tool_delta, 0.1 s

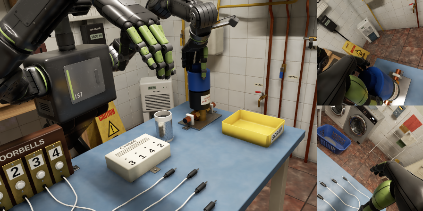R -38 108 465, 0 100 0, 80 0 -60, 96, tips 15 -12 123, 21 106 124, 4 106 125, -13 107 122, -28 104 102. L 124 239 872, 0 100 1, 15 1 -99, 87, tips 16 -3 125, 22 -106 124, 4 -105 125, -13 -101 122, -28 -98 106. Base. Camera 430, -3 38 93, 100 9 0

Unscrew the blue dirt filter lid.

R500500500500500500500 L500500499500500506485t500495501i500500500m500500500r500500500l500500500 B500500500
